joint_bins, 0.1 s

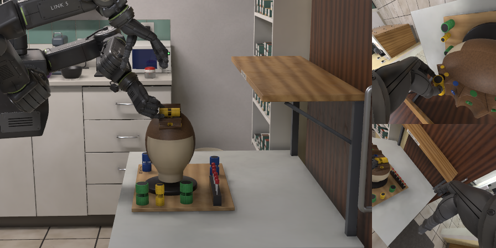R joints 38 132 -17 105 130 -68 0, 343 -454 455, 0 0 -100, 100 0 0, 81, tips 13 -10 103, 18 89 104, 3 90 105, -11 90 102, -24 88 86. L joints 107 -2 -95 104 57 -67 -24, 454 -180 275, 91 4 -41, 22 79 57, 12, tips 13 -22 104, 13 -55 105, 5 -38 55, -8 -35 49, -18 -35 44. Torso joints 694. Camera 17 -1945 661, 27 93 -23, 96 -28 0

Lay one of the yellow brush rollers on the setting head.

128 128 128 128 128 128 128 255 128 128 128 128 128 128 128 128 128 128 128 128 128 128 128 128 128 128 128 128 128 128 0 128 128 128 128 128 128 128 128 128 128 128 128 128 128 128 128
